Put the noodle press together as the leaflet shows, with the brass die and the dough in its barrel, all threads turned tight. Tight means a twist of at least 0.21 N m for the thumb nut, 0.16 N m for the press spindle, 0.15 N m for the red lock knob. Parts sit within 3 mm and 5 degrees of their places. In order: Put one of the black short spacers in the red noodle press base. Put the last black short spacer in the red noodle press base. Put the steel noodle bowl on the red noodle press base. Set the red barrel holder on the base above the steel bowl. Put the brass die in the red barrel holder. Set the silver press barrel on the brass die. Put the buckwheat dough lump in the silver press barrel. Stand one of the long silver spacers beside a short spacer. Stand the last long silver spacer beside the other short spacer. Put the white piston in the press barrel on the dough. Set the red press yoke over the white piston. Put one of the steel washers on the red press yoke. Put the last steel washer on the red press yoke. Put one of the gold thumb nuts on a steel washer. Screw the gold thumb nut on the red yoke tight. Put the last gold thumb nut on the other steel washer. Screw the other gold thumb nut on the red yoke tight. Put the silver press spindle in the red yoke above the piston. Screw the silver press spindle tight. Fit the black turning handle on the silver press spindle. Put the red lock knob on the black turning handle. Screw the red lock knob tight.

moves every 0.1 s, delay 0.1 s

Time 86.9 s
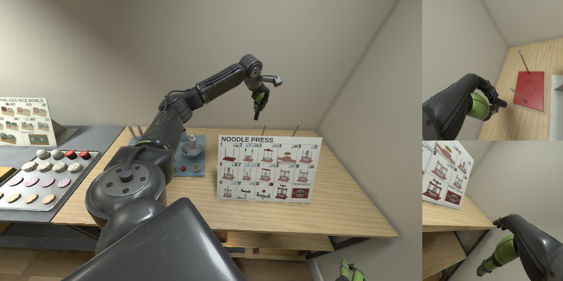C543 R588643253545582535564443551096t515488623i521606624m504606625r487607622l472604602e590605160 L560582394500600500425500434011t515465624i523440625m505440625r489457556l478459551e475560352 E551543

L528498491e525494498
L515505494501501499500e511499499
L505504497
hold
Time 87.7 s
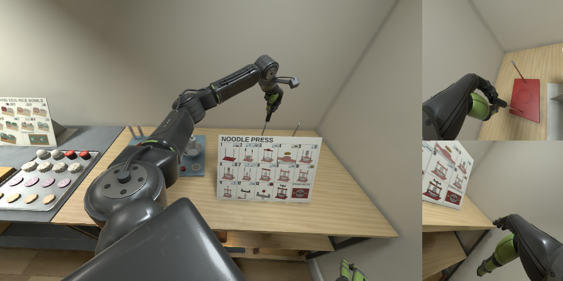C543 R588643253545582535564443551096t515488623i521606624m504606625r487607622l472604602e590605160 L569583392500600500424500435011t515465624i523440625m505440625r489457556l478459551e482559352 E551543

Le498492501
Le496484502
Le494482502
Re500498500 Le496481500
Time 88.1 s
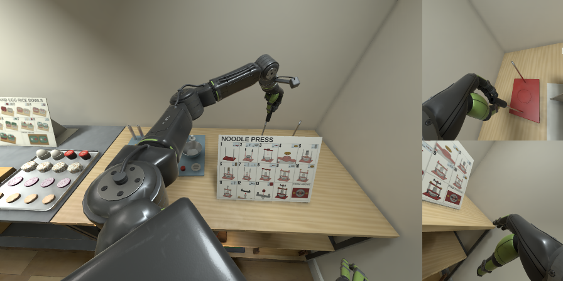C543 R588643253546582535564443551096t515488623i521606624m504606625r487607622l472604602e590605160 L569583392500600500424500435011t515465624i523440625m505440625r489457556l478459551e480554352 E551543

Le497481500
Lt500486495i499507498e496480499
L499497499e499480499
Le498482498
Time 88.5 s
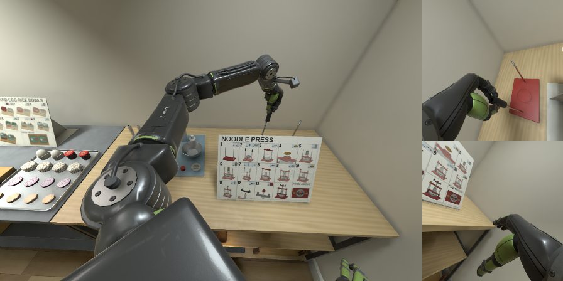C543 R588643253545582535564443551096t515488623i521606624m504606625r487607622l472604602e590605160 L569582392500600500424500435011t514465623i523440625m505439625r489457556l478459551e478545352 E551543

Le501483498
Le501482497
Le501481496
L499498499e502481496
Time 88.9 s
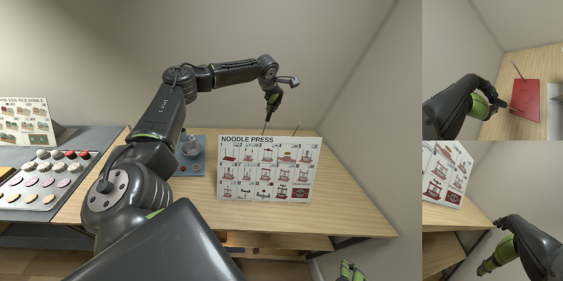C543 R588643253545582535564443551096t515488623i521606624m504606625r487607622l472604602e590605160 L569582392500600500424500435011t514465623i523440625m505439625r489457556l478459551e478537351 E551543

Le503481495
Le504482495
hold
hold
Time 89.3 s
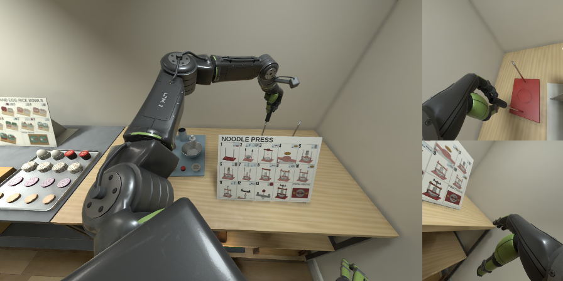C543 R588643253545582535564443551096t515488623i521606624m504606625r487607622l472604602e590605160 L569583392500600500424500436010t514465623i523440625m505439625r489457556l478459551e479530349 E551543

Lt502486496
hold
hold
hold
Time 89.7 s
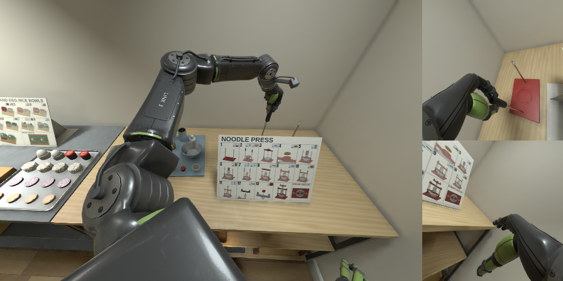C543 R588643253545582535564443551096t515488623i521606624m504606625r487607622l472604602e590605160 L569583392500600500424500436011t514465624i523440625m505439625r489457556l478459551e479530349 E551543

L499499501
L499500503
L500502502
L500503499e503498499
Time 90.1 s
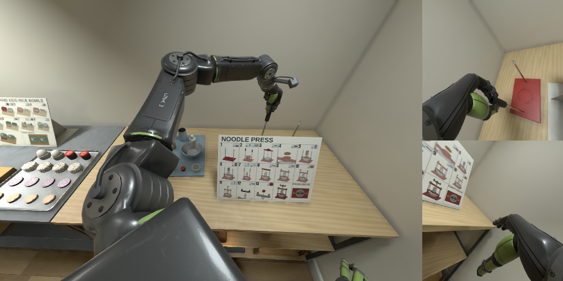C543 R588643253545582535564443551096t515488623i521606624m504606625r487607622l472604602e590605160 L569584393500600500424500436011t514465624i523440625m505439625r489457556l478459551e479531349 E551543

L500503498
L499502498t503486495
L499503499
L499504499
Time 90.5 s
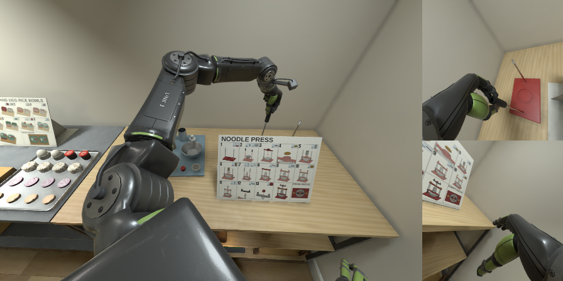C543 R588643253545582535564443551096t515488623i521606624m504606625r487607622l472604602e590605160 L569585393500600500424500436011t515465624i523439625m505440625r489457556l478459551e479531349 E551543

L500504499
L499503498
L499501498
hold
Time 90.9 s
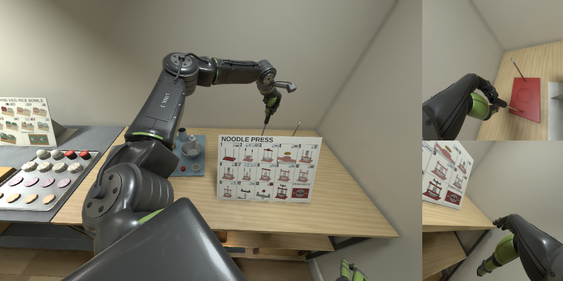C543 R588643253545582535564443551096t515488623i521606624m504606625r487607622l472604602e590605160 L568587393500600500424500436011t515465624i523439625m505440625r489457556l478459551e479531349 E551543

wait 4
L499498499
hold
hold
L500505499
L500512498
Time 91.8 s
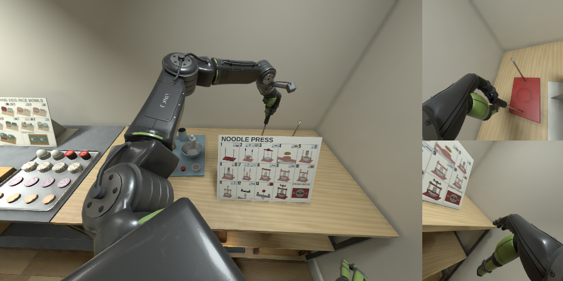C543 R588643253545582535564443551096t515488623i521606624m504606625r487607622l472604602e590605160 L568587393500600500424500436011t515465624i523439625m505440625r489457556l478459551e479532349 E551543

L500515498
L500515499
L498521499497500499500
L499518500495500496500
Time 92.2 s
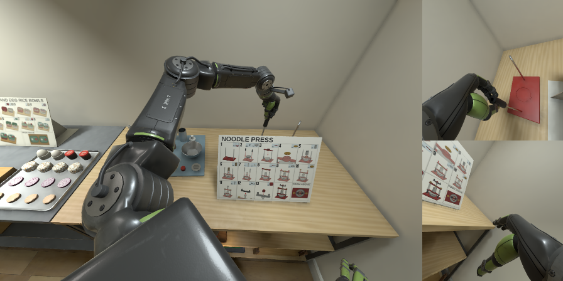C543 R588643253545582535564443551096t515488623i521606624m504606625r487607622l472604602e590605161 L569594393500600500423500436010t515465624i523439625m505440625r489457556l478459551e480535350 E551543

L498516500493500494500
L498515500492500493500
L498515500492500492500
L498516500492500492500
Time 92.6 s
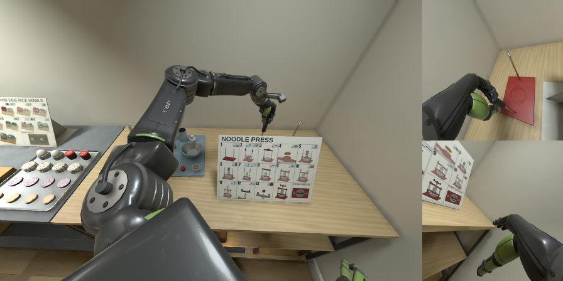C543 R588643253545582535564443551096t515488623i521606624m504606625r487607622l472604602e590605160 L569602393509599489423500436011t515465624i524439625m505440625r489457556l478459551e477542352 E551543

L498516500491500493500
L499516499491500493500
L499516499491500493500
L498518499492500493500t501486495i498509497e500519501
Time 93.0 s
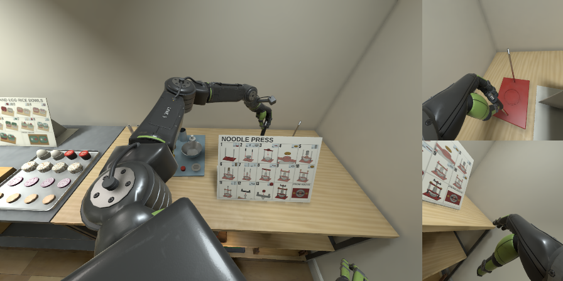C543 R588643253545582535564443551096t515488623i521606624m504606625r487607622l472604602e590605160 L568610393521594474423500436011t515465624i524439625m505439625r489457556l478459551e475551353 E551543

L499522499493500494500e501518499
L499528498495500495500
L500534498
L500537498
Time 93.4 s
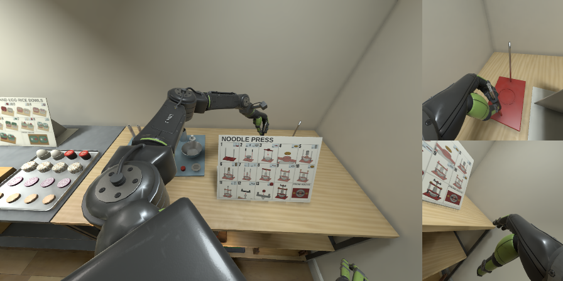C543 R588643253545582535564443551096t515488623i521606624m504606625r487607622l472604602e590605160 L568620393527591468423500436011t514465623i524439625m505439625r489457556l478459551e477559352 E551543

L500538497
L500536497
L500529497
L500521497m501507498
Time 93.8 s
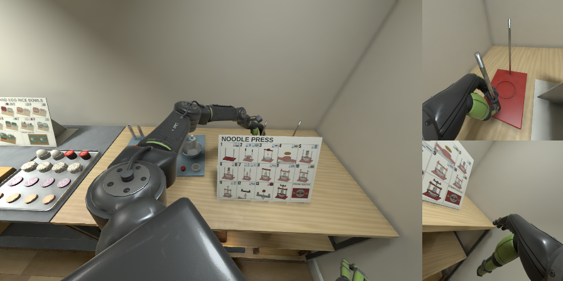C543 R588643253545582535564443551096t515488623i521606624m504606625r487607622l472604602e590605160 L568636393527591468423500436011t514465623i524439625m505439625r489457556l478459551e480569350 E551543

L500511497
hold
Lt502490497
Lt503488496m500508497
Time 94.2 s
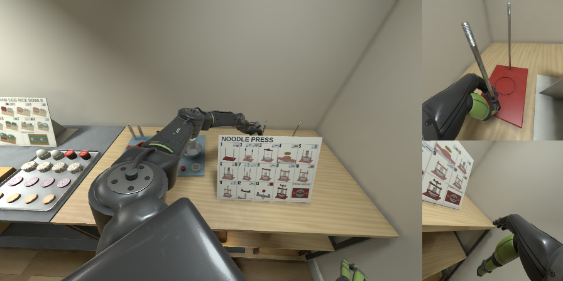C543 R588643253545582535564443551096t515488623i521606624m504606625r487607622l472604602e590605160 L568641393527591468423501436011t514465623i524439625m506438625r489457556l478459551e481571350 E551543

Lt502491498i499507498m500506498
Lt501497499i500502499m500502499
Lt500501500i500499500m500499500
Lt500503500i500497500m500496500
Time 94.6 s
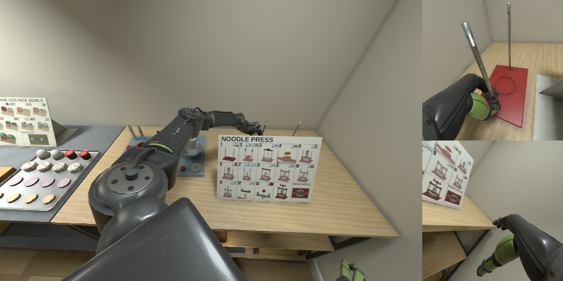C543 R588643253545582535564443551096t515488623i521606624m504606625r487607622l472604602e590605160 L568641393527591468423500436012t514466624i524438625m506438625r489457556l478459551e481571350 E551543

Lt500505500i499495500m500494500
Lt500508500i499493499m500492500r500502504l500501504
Li500495500r500501504l500501503
Lm501498500r500501504l501502505
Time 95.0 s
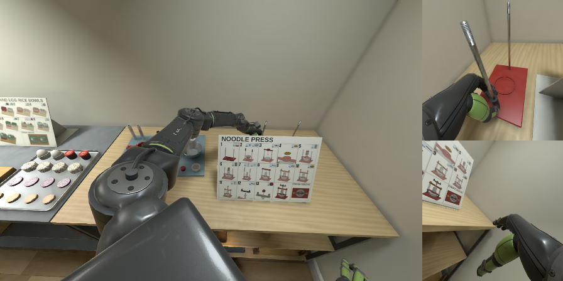C543 R588643253545582535564443551096t515488623i521606624m504606625r487607622l472604602e590605160 L568641393527591468423500436028t514473624i523431625m506430625r490458559l478460554e481572350 E551543

L498498500t501502500r500500504l501500503
L493495507t501501501r501503504l500500503
L487490514500499500500t501501501r501502504l500500503e500496502
L484479517r500501503l500500502
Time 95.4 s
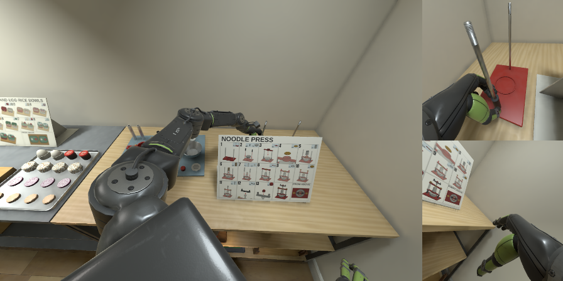C543 R588643253545582535564443551096t515488623i521606624m504606625r487607622l472604602e590605160 L566640395527591468423500436030t515475624i524430625m506430625r490460564l478460557e480571350 E551543

L481469516500498501500t500502500i500499500m500499500
L470467512500493503500l501500501
L459470508500488504500
L452475506500485504500
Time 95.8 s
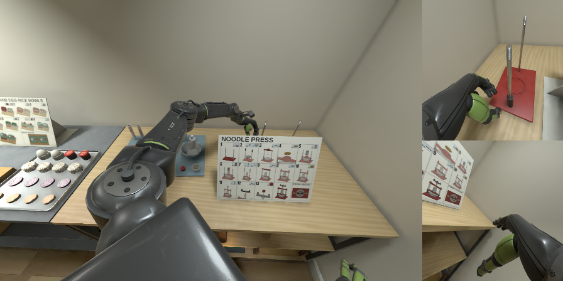C543 R588643253545582535564443551096t515488623i521606624m504606625r487607622l472604602e590605160 L555628402527591470428498430032t515477624i524429626m507429625r490460566l479460559e467561352 E551543

L450480505500484505500l500501500
Re500500499 L450485505500483505500e461477494
L450490506500483505500
L449493506500484505500
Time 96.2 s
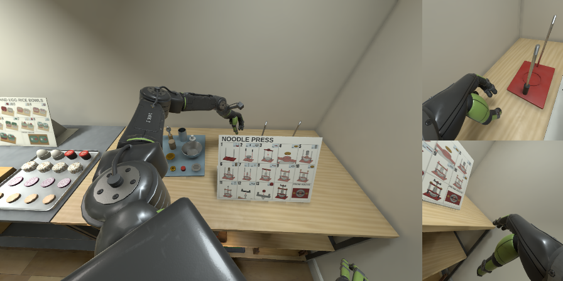C543 R588643253545582535564443551096t515488623i521606624m504606625r487607622l472604602e591605160 L531621406527594478451494413033t515477624i524429626m507429625r490460566l479461559e449551350 E551543

L448495506499484505500
L448496506499484505500
L448497507500484506500
L448498507500484506500
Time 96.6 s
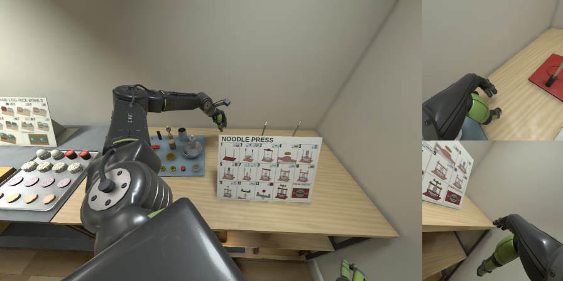C543 R588643253545582535564443551096t515488623i521606624m504606625r487607622l472604602e591605160 L511620409525595483472491405033t515477624i524429626m507429625r490460566l478461559e435552345 E551543

L448498506500484505500
L448498506500484505500
L448498506500484505500
L449498507500484505500
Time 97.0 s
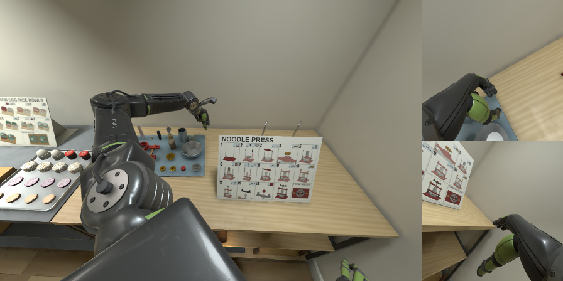C543 R588643253545582535564443551096t515488623i521606624m504606625r487607622l472604602e591605160 L488620413522597489497490401033t515477624i524429626m507429625r490460566l478461559e424555339 E551543

L449498507500484506500
L448499507500484506500
L448499507500484505500
L449500507500484505500e492507491
